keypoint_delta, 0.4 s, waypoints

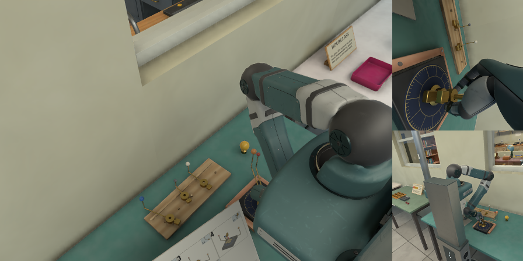R 201 985 575, 27 85 46, -86 0 52, 14, tips 16 26 124, 15 64 125, 7 45 63. Base. Camera 1062, -3 74 67, 100 3 0

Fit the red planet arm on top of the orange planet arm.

R500513500488500507511500493t500517495i503482494m500500500
